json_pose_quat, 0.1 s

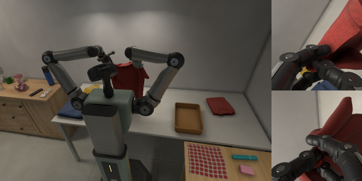R 429 -141 531, 66 -3 -75, -75 3 -66, 0, tips 0 -1 142, 23 -6 141, 0 15 149, -23 -7 142. L 435 117 536, 67 -3 -74, -67 -45 -59, 0, tips 0 1 142, 23 11 141, 0 -14 150, -23 7 141. Base. Camera -712 -354 1108, 79 18 -58, 18 -98 -7
{"right": {"position": [0.429, -0.141, 0.531], "rotation": [0.246, -0.649, 0.674, -0.255], "gripper": 0.000, "thumb": [0.000, -0.001, 0.142], "index": [0.023, -0.006, 0.141], "middle": [0.000, 0.015, 0.149], "ring": [-0.023, -0.007, 0.142]}, "left": {"position": [0.435, 0.117, 0.536], "rotation": [0.176, -0.792, 0.494, -0.312], "gripper": 0.000, "thumb": [0.000, 0.001, 0.142], "index": [0.023, 0.011, 0.141], "middle": [0.000, -0.014, 0.150], "ring": [-0.023, 0.007, 0.141]}, "base": [0.000, 0.000, 0.000]}

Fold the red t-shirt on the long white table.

{"right": {"thumb": [0.000, 0.015, 0.132], "index": [0.023, -0.007, 0.141], "middle": [0.000, -0.006, 0.140], "ring": [-0.023, -0.009, 0.141]}, "left": {"thumb": [0.000, -0.016, 0.132], "middle": [0.000, 0.009, 0.140], "ring": [-0.023, 0.008, 0.141]}}
